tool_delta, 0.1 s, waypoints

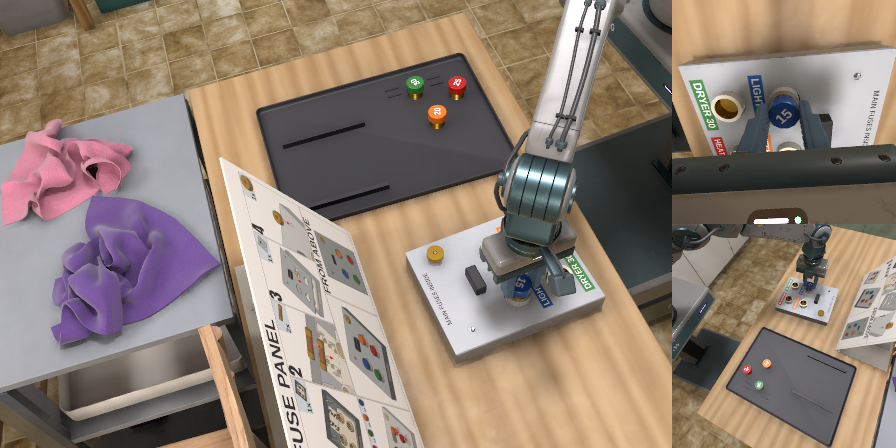R 155 926 502, 0 100 0, -94 0 -35, 30. Camera 999, -9 83 55, 99 11 0

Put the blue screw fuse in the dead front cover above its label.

R500500502500500586470
